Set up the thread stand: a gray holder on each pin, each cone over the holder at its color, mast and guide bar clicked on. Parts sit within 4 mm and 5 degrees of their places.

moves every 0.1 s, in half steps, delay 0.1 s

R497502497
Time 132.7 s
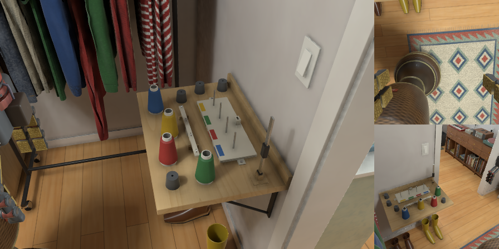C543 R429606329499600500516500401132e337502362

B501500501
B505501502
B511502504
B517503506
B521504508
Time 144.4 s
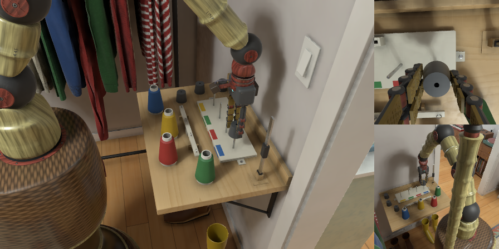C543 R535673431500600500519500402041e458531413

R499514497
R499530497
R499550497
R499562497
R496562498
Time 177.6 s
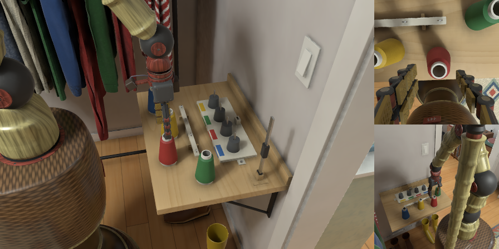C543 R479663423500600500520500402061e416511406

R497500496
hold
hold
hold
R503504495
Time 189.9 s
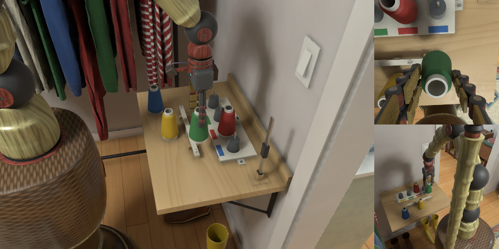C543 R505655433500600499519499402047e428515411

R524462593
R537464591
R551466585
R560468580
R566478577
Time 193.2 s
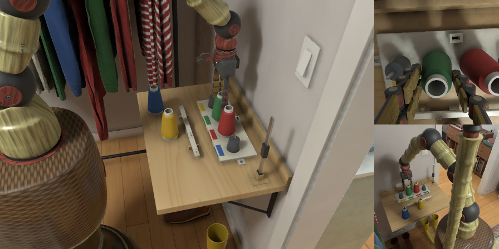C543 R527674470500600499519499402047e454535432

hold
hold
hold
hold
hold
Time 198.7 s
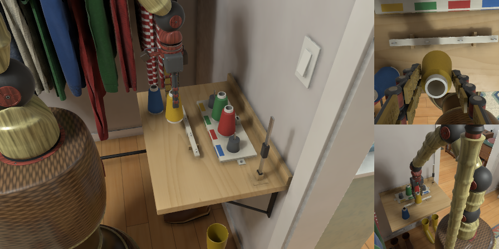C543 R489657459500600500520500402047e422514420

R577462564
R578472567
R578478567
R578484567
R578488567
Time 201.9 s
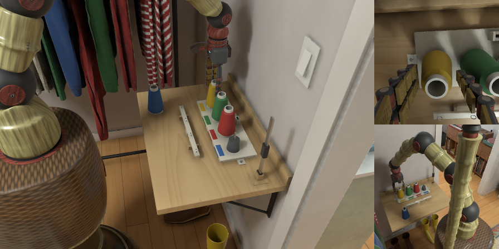C543 R523674490500600500519500402062e452538442

R500490496
R500474496
R495460497
R488452496
R468454497
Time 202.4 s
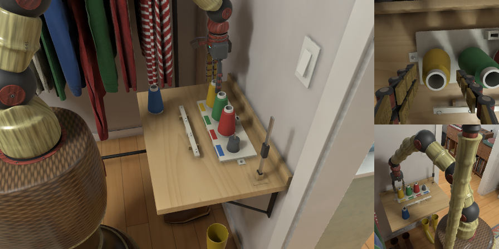C543 R523667489500600500519500402062e449534440

R435462496
R406472495
R392480496
R388486495
R387490496
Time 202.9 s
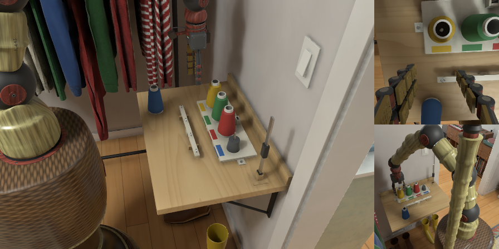C543 R499660489501600500519500402062e432522435

R387494496
R387496496
R393502495
R402510495
R426518496
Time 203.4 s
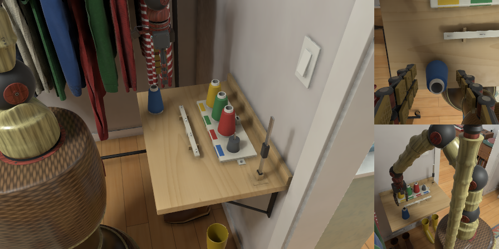C543 R471659488501600500519500402062e416515431

R462524496
R487522498
R499512497501500503500
R499502497
hold
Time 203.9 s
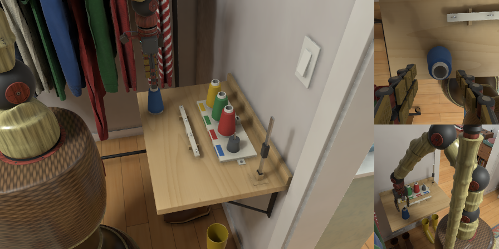C543 R466663489500600500519500402062e416516432

hold
hold
hold
R501498498
R499498497
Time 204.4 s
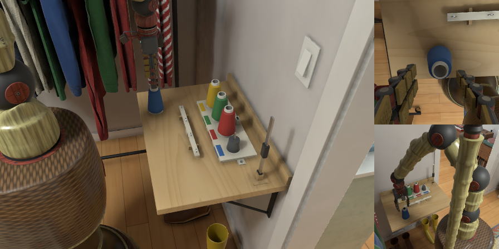C543 R466663489500600500519500402062e416516432

hold
hold
hold
R502516492
R504532488
R504552488
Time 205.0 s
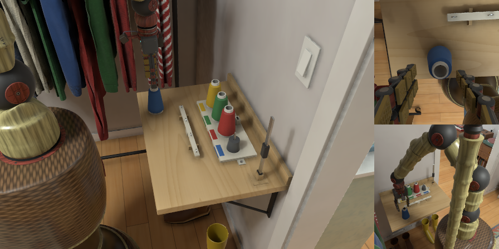C543 R466665488500600500519500402062e417517433

R503562490
R501554494
R499534497
R497514496
hold
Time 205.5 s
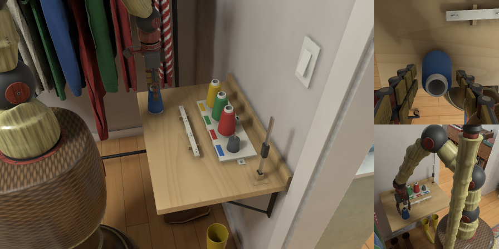C543 R466677487500600500519500402062e422522438

hold
hold
R499500497500498500479
hold
hold
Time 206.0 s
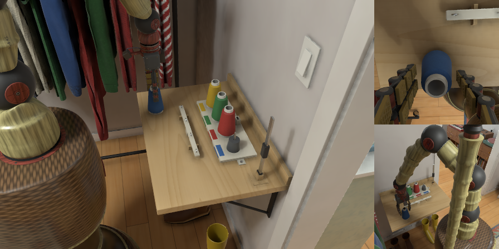C543 R466677487500600500520500402062e422522438

R500500496
hold
hold
hold
hold
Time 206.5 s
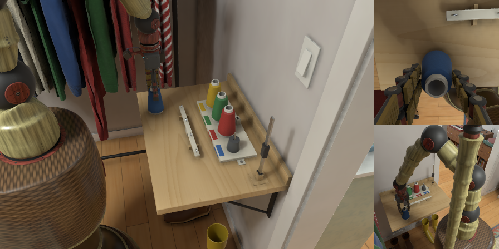C543 R466677487500600500520500402048e422522438

hold
R499502497502500501492
R499498497
R499488497
R501474494
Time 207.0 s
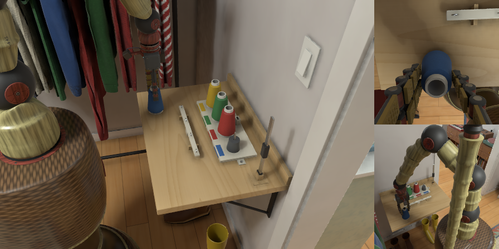C543 R466676487500600500520500402047e422522437

R511460474
R525454450
R539458428
R549464413
R553470406
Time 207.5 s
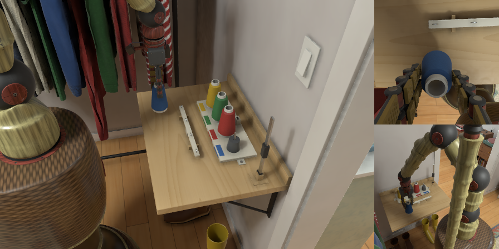C543 R474666474499600501520502402047e419516426

R554472407
R558474408496500498500
R565476412
R573476418
R580474426
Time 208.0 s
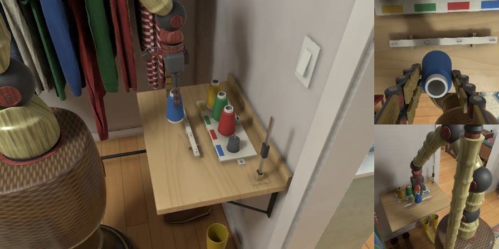C543 R490659452500600501520501402047e422514416

R586474434
R591476441
R595476450
R598476458
R601478462
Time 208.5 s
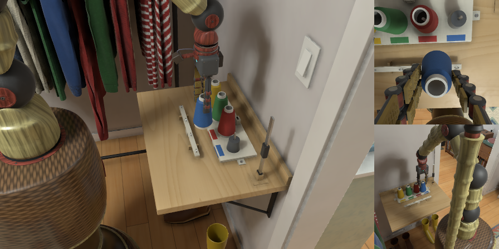C543 R514652438499600501520501402047e434517412

R599484465
R588494469
R573506472
R543516482
R515520492
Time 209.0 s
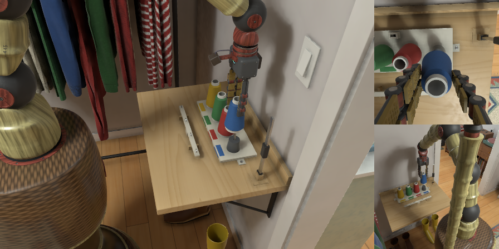C543 R536651431499600501520501402047e448524411

R499514497
hold
hold
hold
hold
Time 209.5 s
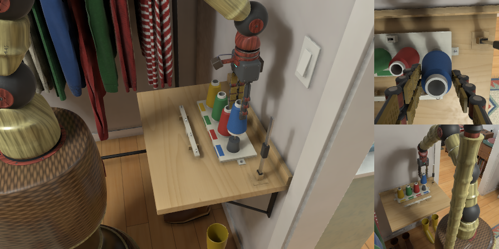C543 R536653431500600500520500402047e448525411

hold
R496516498
R496536498
R496558498
R499570497
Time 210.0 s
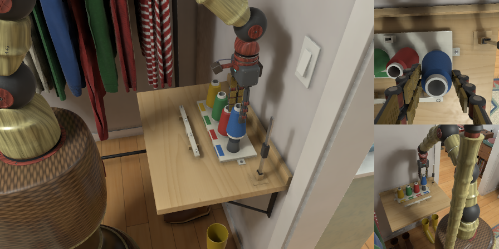C543 R535659431500600500520500402047e451527412

R497574496
R497564496
R496542498
R495524497
R497512496
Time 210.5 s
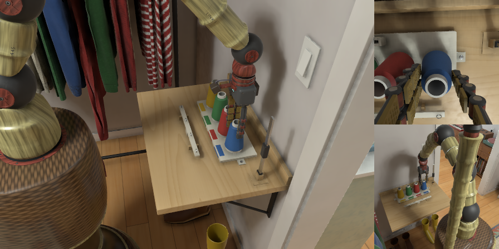C543 R535673431500600500520500402047e457533413

hold
hold
R499500497
hold
hold
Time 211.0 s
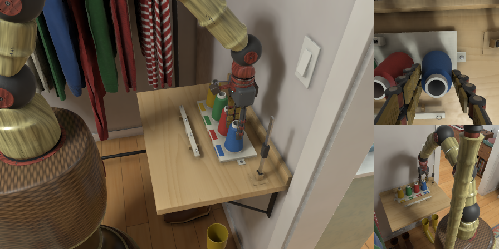C543 R535674431500600500520500402047e457534413

hold
R497502496500500500515
hold
hold
hold
hold
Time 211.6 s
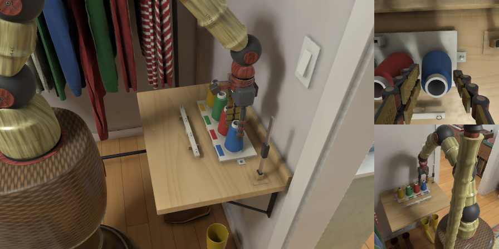C543 R535674431500600500520500402061e457534413

R499500497
R499494497
R500482496
R499464493501500498500
R500442487502500496500
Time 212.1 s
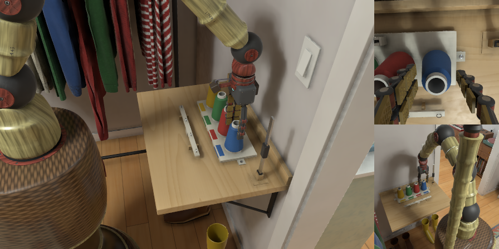C543 R535670431500600500520500402062e455532413

R502434470502500492500
R504446439501500489500
R505468411503500490500
R512486394503500490500
R512504394503500490500
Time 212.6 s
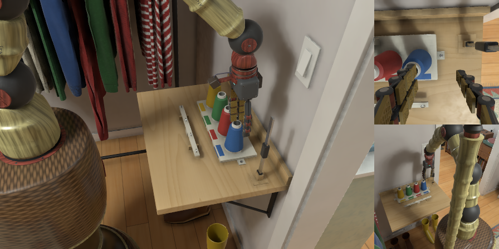C543 R537658414509600502520501402062e447524404

R508520405501500489500
R504528426501500489500
R503528459499502493500
R499524484
R499516497499500497500
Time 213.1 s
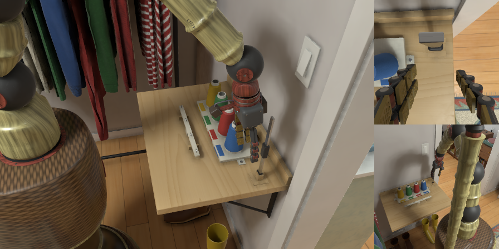C543 R538663399516599503519500402062e448526397

R498506499
hold
hold
hold
R514502498500500500479
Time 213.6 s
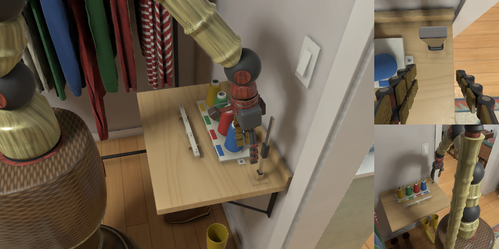C543 R538664399517598503520500402062e448526397

R529502501500498500500
R545502505
R551504506
R542504506
R528504503
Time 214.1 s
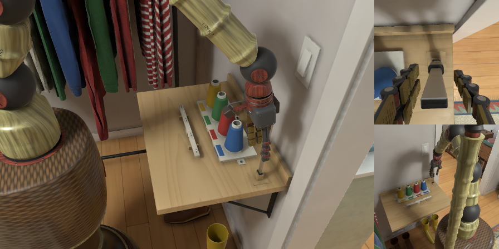C543 R549665401516599503521500402046e455531398

hold
hold
R497502496
hold
hold
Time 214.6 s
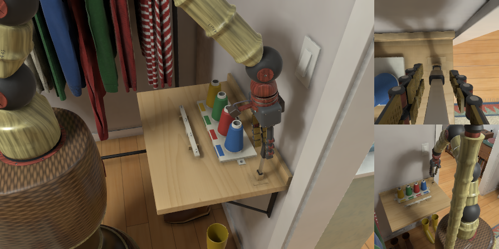C543 R551665401517598503520500402041e456531398

hold
hold
R497502496
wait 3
R497502496502500501469
hold
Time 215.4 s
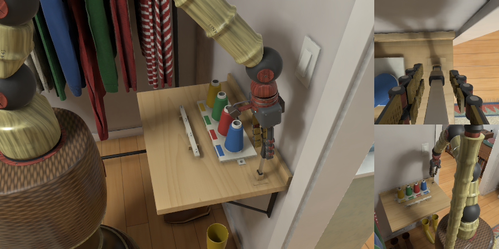C543 R551665402517599504520500402041e456531398

hold
hold
hold
hold
hold
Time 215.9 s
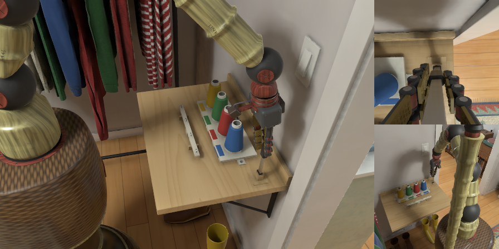C543 R551665401517599504520500402021e456531398

hold
hold
hold
R500494496
R500480496
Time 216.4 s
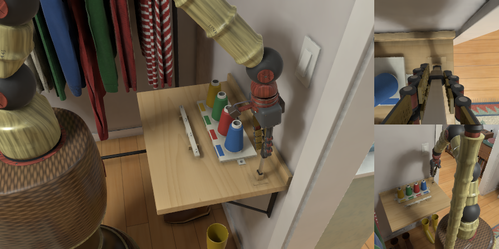C543 R551664401517599504520500402021e456531398

R499466497
R497460501
R495460518
R492464546
R489472575
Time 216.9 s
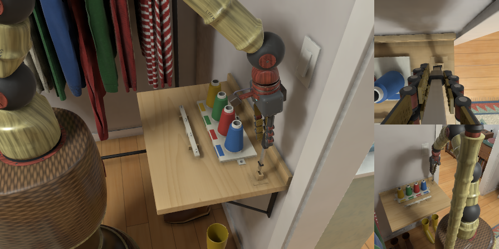C543 R550655406517599504520500402021e451527400

R486480594
R485484600500500500500
R485490600
R485492600
R485494600
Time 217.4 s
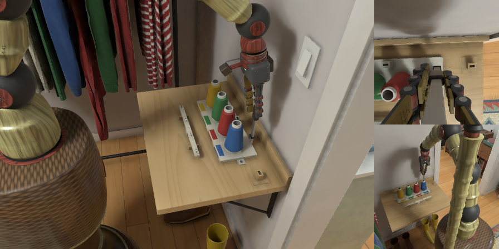C543 R547651433517599502520499402021e447524411

R484494602
R484498602502500501500
R485504596
R487514583
R491520558
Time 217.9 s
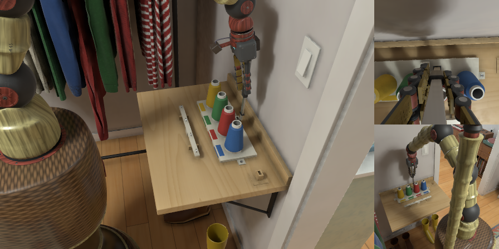C543 R543651459517599502520499402021e447526423

R495522527
R498516504
R498508495
hold
hold
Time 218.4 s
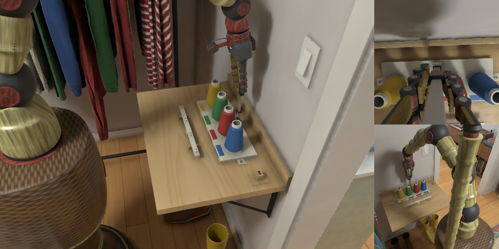C543 R542654463517599503520499402021e448527424

hold
R500502496
R498504495502500501500
R498508495
R498510495
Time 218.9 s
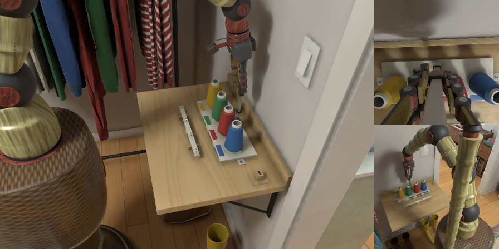C543 R542655463516599503520500402021e448528424

R500512496
R499512497
R497512496
R497510496
R498510495
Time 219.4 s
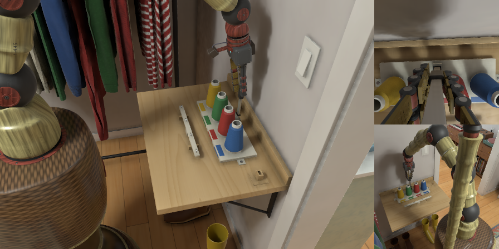C543 R542658463516599503520500402021e449529425

R500512496
R499512497
R499512497
R497512496
R497512496
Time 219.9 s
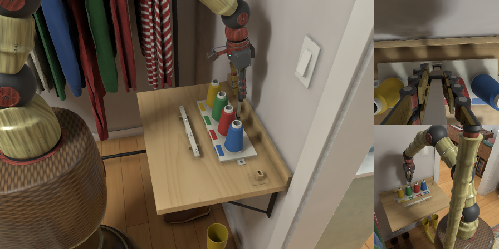C543 R542661463516599503520500402021e451530425

R496512495
R496514495
R494518495
R494524495
R494528495
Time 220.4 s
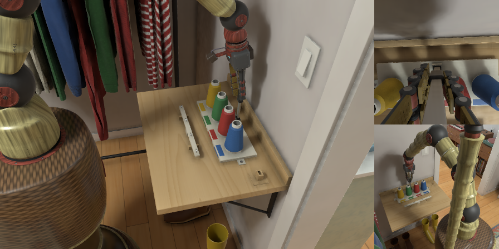C543 R542662463517598504520500402021e451530425

R492532494
R499502497500500500500
hold
R499500497
hold
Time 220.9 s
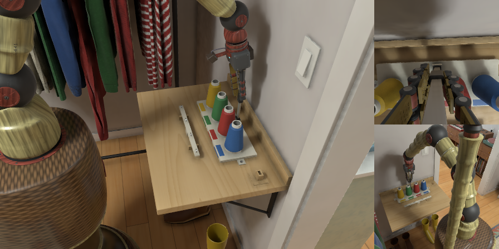C543 R542662463517598503520500402021e450530425

hold
hold
R500496496501500503500
R502494496
R502492496
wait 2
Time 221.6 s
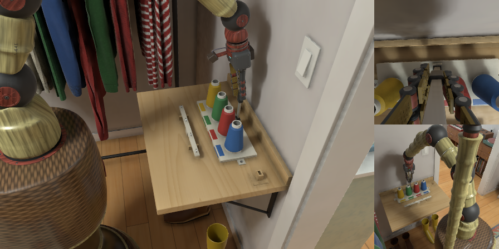C543 R542662463516599503520500402021e451530425

R497500496
hold
hold
R497500496500500500500
R497500496500500500521
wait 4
